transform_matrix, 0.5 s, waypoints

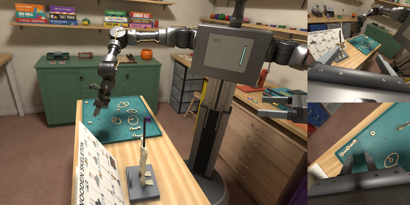R 459 -605 152, 12 -35 -93, -94 -33 1, 35. L 526 183 467, -13 -95 -28, -99 13 0, 110. Base. Camera 1179 77 726, -81 -36 -45, -44 89 8
right matrix: 0.310 -0.943 0.119 0.459 -0.875 -0.332 -0.354 -0.605 0.373 0.005 -0.928 0.152; gripper: 0.035
left matrix: -0.032 -0.991 -0.127 0.526 -0.274 0.130 -0.953 0.183 0.961 0.005 -0.275 0.467; gripper: 0.110
base: 0.000 0.000 0.000

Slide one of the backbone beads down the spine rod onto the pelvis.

right matrix: 0.221 -0.968 0.115 0.410 -0.858 -0.249 -0.450 -0.712 0.464 0.000 -0.886 0.054
left matrix: -0.032 -0.991 -0.127 0.526 -0.274 0.131 -0.953 0.183 0.961 0.004 -0.275 0.467
